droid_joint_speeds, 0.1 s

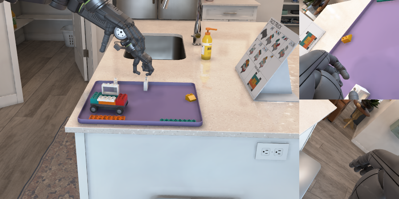R joints 120 29 -118 101 -103 61 -103, 576 -81 339, 0 0 -100, 100 0 0, 81, tips 13 -10 103, 18 89 104, 3 90 105, -11 90 102, -24 88 86. L joints 60 70 -89 72 100 -25 -16, 536 477 72, -1 -1 -100, -99 17 1, 13, tips 14 -21 90, 14 -57 92, 5 -36 62, -8 -34 55, -18 -33 50. Torso joints 908. Base. Camera 779 -954 588, -14 91 -40, 99 15 1

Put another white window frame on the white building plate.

[0.00, 0.00, 0.00, 0.01, 0.00, 0.00, 0.01, 0.00, 0.000, 0.000, 0.000, 0.000, 0.000, 0.000, 0.000, 0.000, 0.000, 0.000, 0.000, 0.000, 0.000, 0.000, 0.000, 0.06, -0.02, -0.14, 0.03, -0.85, 0.02, 1.24, 0.84, 0.000, 0.000, 0.000, 0.000, 0.000, 0.000, 0.000, 0.000, 0.000, 0.000, 0.000, 0.000, 0.000, 0.000, 0.000, 0.000, 0.000, 0.000, 0.00]
